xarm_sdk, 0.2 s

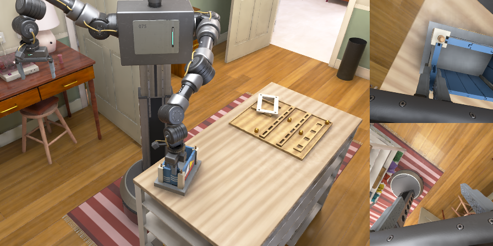R 344 -506 445, 0 0 -100, 0 -100 0, 110. L 625 39 115, 0 0 -100, -87 50 0, 8. Base. Camera 1622 -82 1141, -79 12 -61, 13 99 3
right.set_servo_cartesian([343.7, -506.0, 445.3, -180.0, 0.0, 0.0])
right.set_gripper_position(850)
left.set_servo_cartesian([625.1, 39.4, 115.1, -179.9, 0.3, -119.9])
left.set_gripper_position(64)
base.move(0.0, 0.0, 0.0)

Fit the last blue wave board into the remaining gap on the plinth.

right.set_servo_cartesian([343.9, -506.3, 445.0, -180.0, 0.0, 0.0])
left.set_servo_cartesian([625.1, 39.2, 101.1, -179.8, 0.2, -119.9])
left.set_gripper_position(2)
base.move(0.1, 0.0, 0.0)
